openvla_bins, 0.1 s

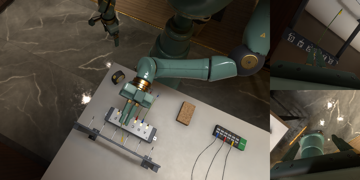R -132 -299 888, -3 35 94, -53 -80 28, 110. L -37 106 544, -43 89 -13, 86 45 23, 9. Base. Camera 802, 3 -35 -93

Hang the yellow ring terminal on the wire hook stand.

128 128 128 128 128 128 255 127 130 129 128 129 127 0 128 128 128
